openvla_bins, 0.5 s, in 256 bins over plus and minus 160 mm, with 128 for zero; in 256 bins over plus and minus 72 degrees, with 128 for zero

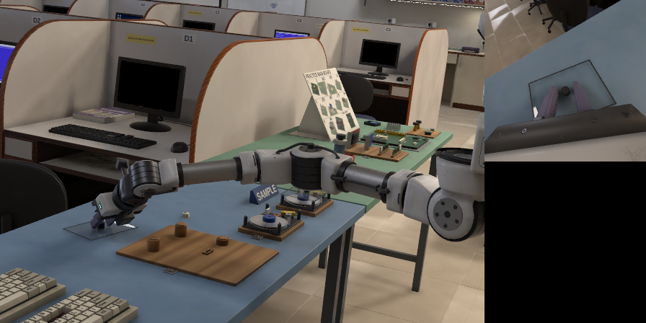R -331 142 1694, -55 47 69, 74 -10 66, 30. Camera 578, 8 -97 -23

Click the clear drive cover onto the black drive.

128 128 128 128 128 129 19
